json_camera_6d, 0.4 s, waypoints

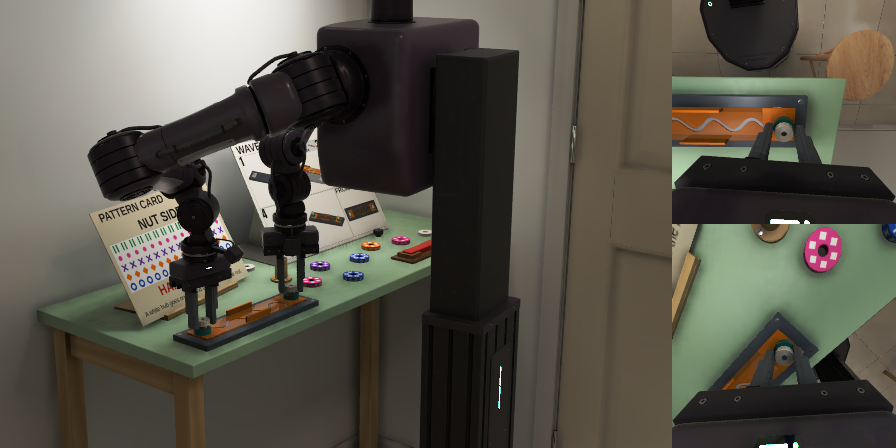R -92 126 2124, 0 96 27, 99 -4 15, 27. L -249 178 1938, 0 96 27, -68 19 -70, 32. Base. Camera 732, 0 -96 -27
{"right": {"position": [-0.092, 0.126, 2.124], "rotation": [-0.158, -0.263, 0.952, 0.987, -0.042, 0.153], "gripper": 0.027}, "left": {"position": [-0.249, 0.178, 1.938], "rotation": [0.729, 0.182, -0.660, -0.685, 0.193, -0.703], "gripper": 0.032}, "base": [0.000, 0.000, 0.000]}

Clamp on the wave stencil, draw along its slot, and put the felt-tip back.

{"right": {"position": [-0.093, 0.126, 2.124], "rotation": [-0.161, -0.263, 0.951, 0.987, -0.042, 0.155], "gripper": 0.020}, "left": {"position": [-0.249, 0.179, 1.938], "rotation": [0.729, 0.186, -0.658, -0.684, 0.188, -0.705], "gripper": 0.020}, "base": [0.000, 0.000, 0.000]}
